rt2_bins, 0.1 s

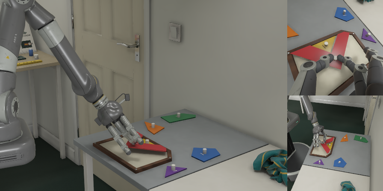R 549 6 57, 57 -29 -77, -32 -94 12, 8, tips 0 -16 175, 30 95 176, 0 16 177, -30 97 176. Camera -61 -1603 812, 36 88 -32, 93 -38 0

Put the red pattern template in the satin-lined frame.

0 128 128 128 128 128 128 255 128 127 129 128 127 129 128 130 130 128 127 128
